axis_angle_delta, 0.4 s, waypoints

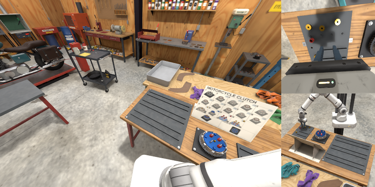R 206 -530 943, 0 1 -100, 38 92 1, 31. Base. Camera 6 164 1584, 73 12 -68, 17 -99 0

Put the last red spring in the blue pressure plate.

position: -3.9 -5.9 -2.6; rotation: -0.96 0.27 -0.03 0.3
base: 0.0 0.0 0.0
